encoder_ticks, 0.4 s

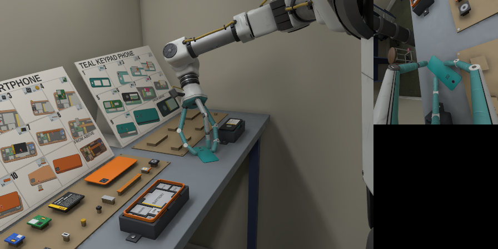R joints 58 84 -76 77 123 -94 52, 322 -548 21, -28 57 -77, 34 -69 -64, 50, tips 0 -32 200, 28 15 199, -27 16 199. Torso joints 368. Base. Camera 204 380 431, 17 -93 -33, -99 -17 -4
2708,3003,1183,2930,3448,981,2642,50,0,-32,200,28,15,199,-27,16,199,368,0,0,2048

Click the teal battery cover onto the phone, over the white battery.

2707,3003,1182,2930,3448,982,2642,32,0,-32,200,20,12,201,-22,13,200,368,0,0,2048
